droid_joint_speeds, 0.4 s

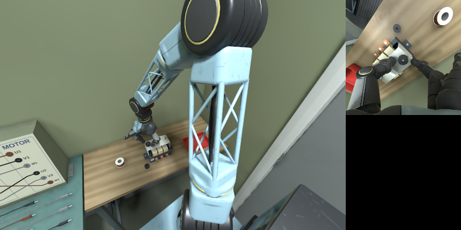R joints 44 17 43 132 -19 36 -19, 520 -45 977, 2 1 -100, 85 52 2, 38, tips 0 -32 176, 30 124 157, 0 30 178, -30 124 157. Torso joints 488. Camera 8 154 1648, 61 -44 -66, -59 -81 0

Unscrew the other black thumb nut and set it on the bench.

[-0.33, -0.06, -0.36, 0.01, 0.14, -0.05, 1.45, 0.75, 0.000, 0.000, 0.000, 0.000, 0.000, 0.000, 0.000, 0.000, 0.000, 0.000, 0.000, 0.000, 0.000]
